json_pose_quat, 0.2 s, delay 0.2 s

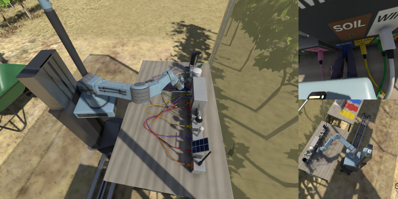R 736 49 54, 74 -12 -66, -16 -99 0, 10. Camera 492 -643 812, -4 63 -77, 100 0 -6
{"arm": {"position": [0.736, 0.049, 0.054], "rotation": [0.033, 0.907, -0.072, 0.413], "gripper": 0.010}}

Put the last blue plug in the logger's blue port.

{"arm": {"position": [0.739, 0.048, 0.055], "rotation": [0.034, 0.904, -0.072, 0.420], "gripper": 0.000}}
